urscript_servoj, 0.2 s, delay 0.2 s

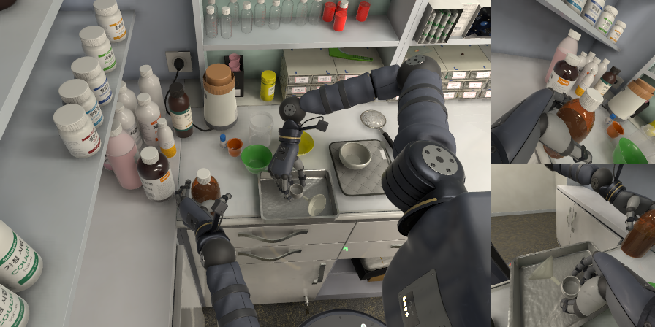R joints 101 114 -129 105 127 -69 -63, 218 -428 21, -36 32 -87, 68 73 -1, 30, tips 14 16 125, 15 78 126, 6 44 74, -10 41 64, -22 39 59. L joints 60 -17 -88 57 47 -15 87, 461 -391 93, -34 -83 -44, -93 37 0, 96, tips 15 9 124, 21 -102 125, 4 -102 125, -12 -102 121, -28 -102 104. Torso joints 713. Camera 403 120 884, -5 -60 -80, -100 6 1
servoj([1.7674, 1.9939, -2.2518, 1.8247, 2.2118, -1.1983, -1.1056]) # right
rq_move(174) # right
set_thumb([0.014, 0.016, 0.125]) # right
set_index([0.015, 0.078, 0.126]) # right
set_middle([0.006, 0.044, 0.074]) # right
set_ring([-0.010, 0.041, 0.064]) # right
set_little([-0.022, 0.039, 0.059]) # right
servoj([1.0442, -0.2980, -1.5284, 1.0006, 0.8215, -0.2633, 1.5180]) # left
rq_move(0) # left
set_thumb([0.015, 0.009, 0.124]) # left
set_index([0.021, -0.102, 0.125]) # left
set_middle([0.004, -0.102, 0.125]) # left
set_ring([-0.012, -0.102, 0.121]) # left
set_little([-0.028, -0.102, 0.104]) # left
set_torso([0.713])

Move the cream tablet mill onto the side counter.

servoj([1.7476, 2.0223, -2.1230, 1.8535, 2.1981, -1.2688, -1.0337]) # right
set_thumb([0.015, 0.016, 0.125]) # right
set_ring([-0.010, 0.041, 0.065]) # right
set_little([-0.021, 0.039, 0.059]) # right
servoj([1.0860, -0.2083, -1.5254, 1.1150, 0.8252, -0.2886, 1.5574]) # left
set_thumb([0.015, 0.012, 0.124]) # left
set_index([0.021, -0.106, 0.125]) # left
set_middle([0.004, -0.106, 0.125]) # left
set_ring([-0.012, -0.106, 0.121]) # left
set_little([-0.028, -0.104, 0.102]) # left
set_torso([0.712])
